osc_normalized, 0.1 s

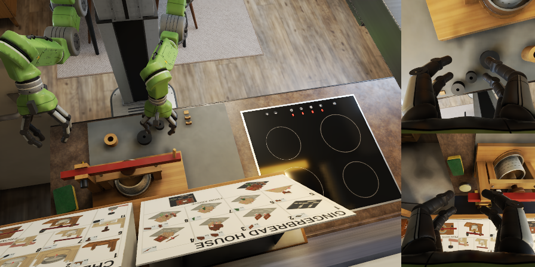R 560 -252 281, 58 2 -81, -4 100 0, 50, tips 18 -33 147, 18 33 147, -18 33 147, -18 -33 146. L 502 62 108, 24 -4 -97, -24 -97 -3, 61, tips 18 39 147, 18 -38 147, -18 -39 147, -18 38 147. Base. Camera 934 41 1057, -37 16 -91, 21 97 9

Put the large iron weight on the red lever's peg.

[0.000, 0.000, 0.000, 0.000, 0.000, 0.000, 0.20, 0.000, 0.000, 0.000, 0.000, 0.000, 0.000, 0.000, 0.000, 0.000, 0.000, 0.000, 0.000, -0.015, -0.101, -0.044, -0.002, 0.011, -0.053, 0.04, 0.000, 0.000, 0.000, 0.000, 0.000, 0.000, 0.000, 0.000, 0.000, 0.000, 0.000, 0.000, 0.000, 0.000, 0.000]
